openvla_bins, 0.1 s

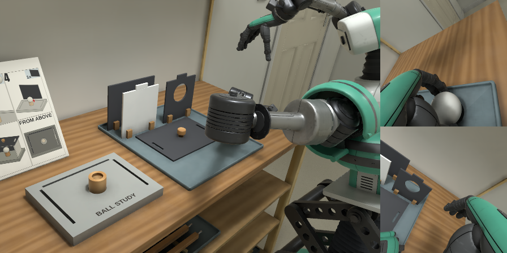R 208 -244 1148, -12 88 47, -67 -42 61, 96, tips 15 -12 123, 21 106 124, 4 106 125, -13 107 122, -28 104 102. L 169 26 1232, -10 83 56, -24 52 -82, 47, tips 15 -13 124, 24 -76 125, 6 -75 125, -10 -40 62, -21 -39 56. Base. Camera 1395, 12 -88 -47

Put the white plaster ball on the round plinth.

128 128 128 128 128 128 255 128 128 128 128 128 128 128 128 128 128 128 128 128 128 128 129 121 124 128 128 128 86 128 128 128 128 128 128 128 128 128 128 128 127 128 128 127 128 128 128
